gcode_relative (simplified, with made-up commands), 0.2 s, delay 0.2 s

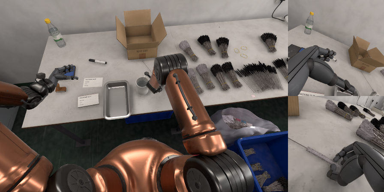R 607 -183 0, 44 17 -88, 37 -93 0, 2, tips 14 27 90, 16 45 92, 5 37 56, -8 34 50. L 534 267 263, 33 -90 -30, -91 -38 16, 81, tips 13 10 103, 18 -89 104, 3 -89 105, -11 -90 102. Camera 47 -8 809, 50 -6 -87, -13 -99 0

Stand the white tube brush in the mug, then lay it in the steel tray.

T1 G91 G1 X-31.6 Y-23.7 Z5.2 A0.0 B0.0 C0.0 S0.0
T1 M100 (middle) 0.0 1.0 -1.5
T1 M100 (ring) 0.0 1.0 -0.6
